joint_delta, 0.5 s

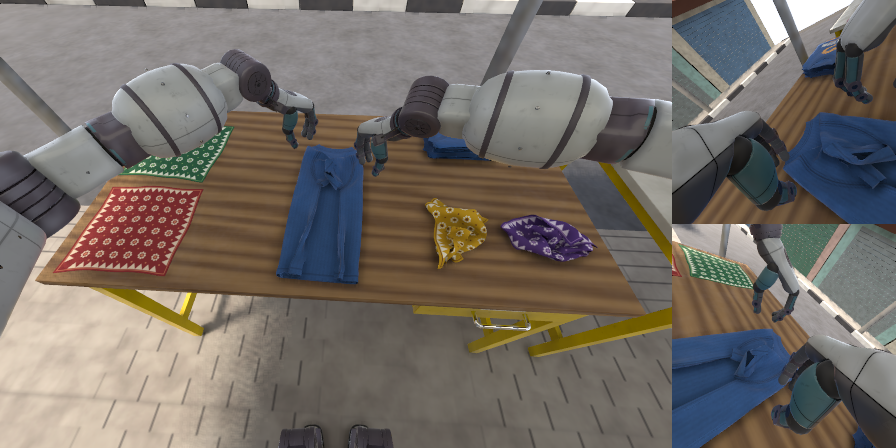R joints 105 46 -95 106 56 -52 44, 745 -96 893, -2 0 -100, 88 47 -2, 35, tips 21 30 153, 30 86 154, 6 86 154. L joints 91 37 -70 85 67 -55 6, 858 104 893, 0 0 -100, -78 63 -1, 36, tips 21 -30 153, 30 -86 154, 6 -86 154. Torso joints 460. Base. Head 0 56. Camera 198 0 1406, 56 0 -83, 0 -100 0

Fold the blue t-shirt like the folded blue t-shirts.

R481393514353431447641499t500500500i500500500m500500500 L489471490505342467742499t500500500i500500500m500500500 B500500500
